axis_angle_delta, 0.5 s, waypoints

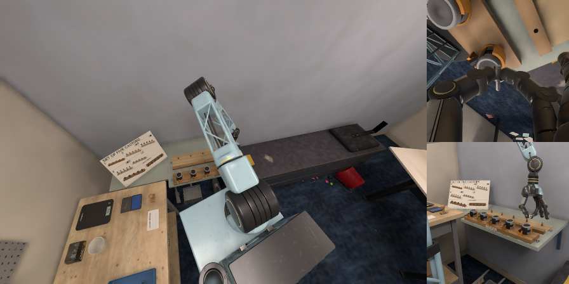R 506 -281 991, -21 0 -98, 61 -78 -13, 5, tips 0 -15 175, 30 95 176, 0 13 177, -30 94 176. Base. Camera 6 169 2048, 54 -28 -79, -47 -89 0

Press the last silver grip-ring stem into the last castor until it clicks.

position: -1.4 0.6 0.1; rotation: 0.19 -0.29 0.94 22.2; gripper: 0.0; thumb: 0.0 1.1 -0.4; index: 0.0 0.0 0.0; middle: 0.0 -1.9 -0.8; ring: 0.0 0.0 0.0
base: 0.0 0.0 0.0
